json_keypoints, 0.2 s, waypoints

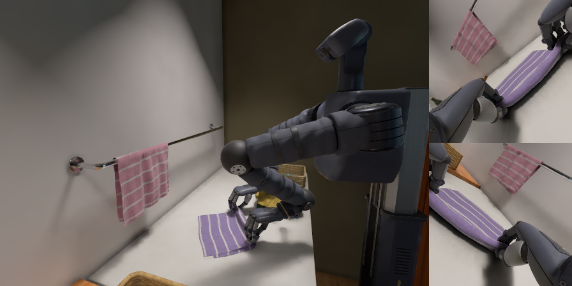R 436 -89 24, 38 15 -91, 82 39 41, 0, tips 15 44 122, 21 57 125, 4 56 125, -12 52 121, -27 55 109. L 359 99 29, 38 15 -91, -91 -15 -40, 0, tips 16 -40 124, 20 -54 126, 4 -49 125, -12 -45 121, -27 -48 109. Base. Camera 322 804 492, 22 -96 -18, -98 -22 -3
{"right": {"points": [390.5, -107.7, 133.8, 427.4, -93.1, 20.1, 443.9, -85.2, 28.2], "thumb": [15.4, 44.0, 122.3], "index": [21.2, 56.9, 125.0], "middle": [4.1, 56.1, 124.5], "ring": [-12.5, 52.3, 121.5], "little": [-27.2, 54.5, 108.8]}, "left": {"points": [313.4, 80.5, 139.0, 349.5, 97.1, 25.3, 367.6, 100.0, 33.3], "thumb": [15.5, -40.0, 124.5], "index": [20.4, -53.6, 126.3], "middle": [3.6, -49.4, 125.3], "ring": [-12.5, -44.8, 120.9], "little": [-27.3, -48.4, 109.4]}, "base": [0.0, 0.0, 0.000]}

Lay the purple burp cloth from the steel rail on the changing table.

{"right": {"points": [391.8, -107.0, 136.0, 425.2, -94.1, 21.1, 441.9, -86.1, 28.5], "thumb": [16.8, 54.8, 117.9], "index": [20.0, 47.7, 121.8], "middle": [4.2, 53.2, 123.1], "ring": [-12.5, 52.6, 121.5], "little": [-27.3, 55.3, 108.8]}, "left": {"points": [314.5, 80.4, 135.1, 347.3, 96.2, 20.3, 365.7, 99.2, 27.7], "thumb": [16.7, -58.4, 117.0], "index": [20.0, -41.9, 121.7], "middle": [4.3, -44.1, 122.2], "ring": [-12.4, -45.6, 120.8], "little": [-27.2, -49.2, 109.4]}}
